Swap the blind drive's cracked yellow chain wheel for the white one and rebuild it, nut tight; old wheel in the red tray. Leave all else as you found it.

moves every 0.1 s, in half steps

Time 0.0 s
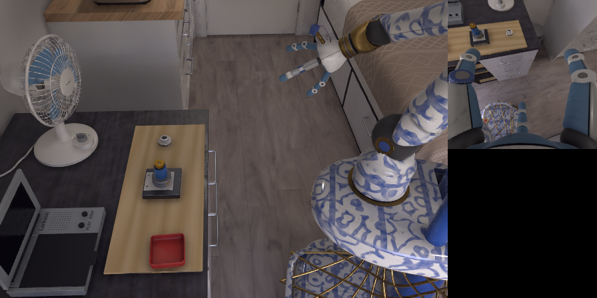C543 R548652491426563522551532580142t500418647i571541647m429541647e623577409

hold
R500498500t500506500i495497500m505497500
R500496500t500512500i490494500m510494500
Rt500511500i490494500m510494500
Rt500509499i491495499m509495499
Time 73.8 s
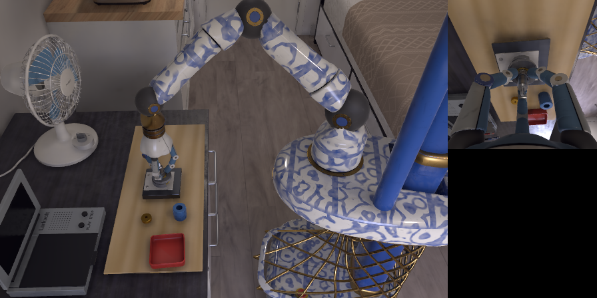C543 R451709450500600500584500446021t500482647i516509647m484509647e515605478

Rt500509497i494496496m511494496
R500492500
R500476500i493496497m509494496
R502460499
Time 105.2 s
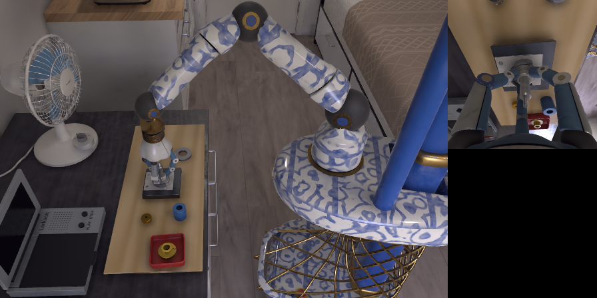C543 R450713450500600500584500446021t500485646i519510646m482509646e513607478

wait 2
Rt500503498i496497498m505497498
Rt500499500i499500500m501500500
Ri501501500m499500500
R500500500t500498500i502501500m498501500
Rt500498500i502501500m498501500
Rt500497500i503501500m498501500
Rt500486501i509505501m491505501
Rt500478501i514508501m484510501
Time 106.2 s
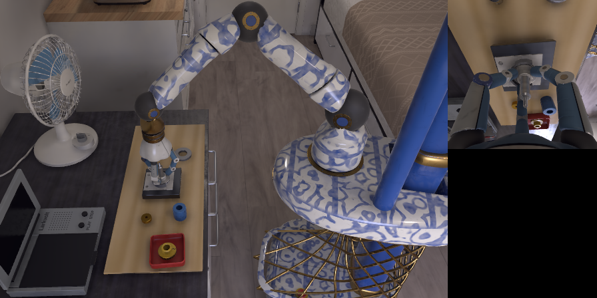C543 R450713450500600499584500446029t500482645i523512646m479511645e513607478

Rt500469500i518511500m477515500
Rt500465500i515509500m472518499
Rt500487500i508505500m475516499
Rt500501501i501501500m496503500
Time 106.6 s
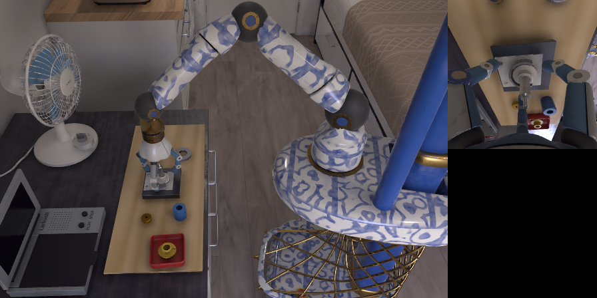C543 R450714450500600499584500446087t500447645i540523646m453528645e513607478

Rt500507501m507495501
Rt500505501m510494502
hold
hold
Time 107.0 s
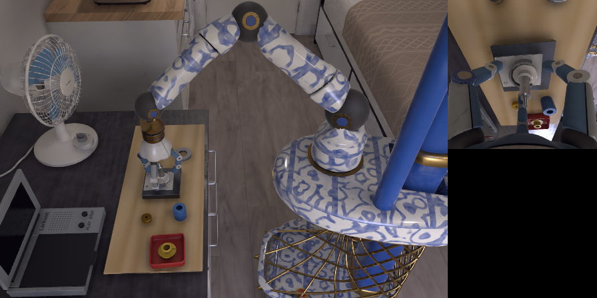C543 R450714450500600499584500446076t500455647i539523646m460524647e513607478

hold
Rm501499500
R500490500
R500476500
R502458499
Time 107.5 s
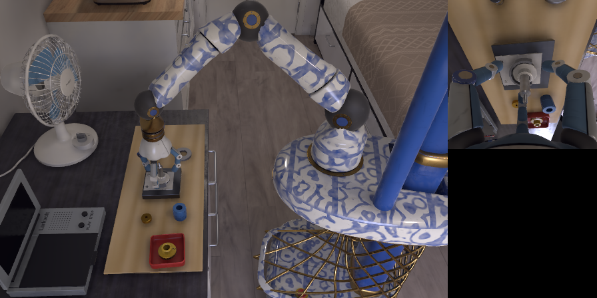C543 R450711450500600499584500446075t500455647i539523646m461523647e514606478

R500438500
R502426506
R505422513
R515438533
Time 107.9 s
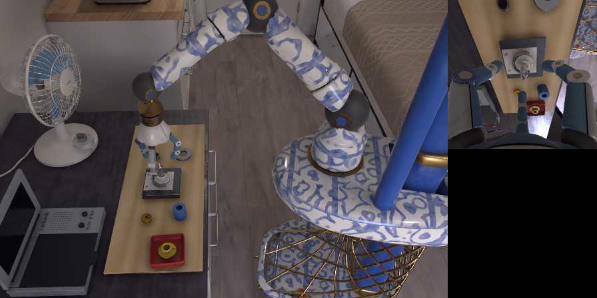C543 R450697451500600499584500446075t500455647i539523646m461523647e519600478

R526460563
R535482585
R541494596e545484545
R540506594
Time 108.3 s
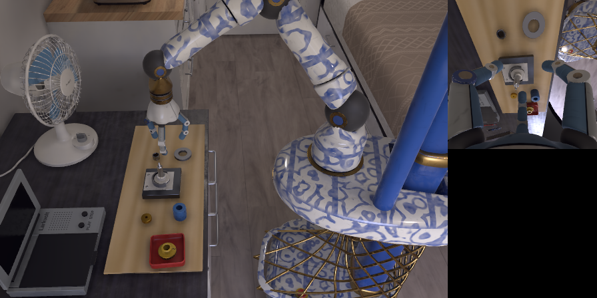C543 R457692467499600499584500446075t500455647i539523646m461523647e529594485

R539520590
R530540574502500499500
R520562548
R509572524
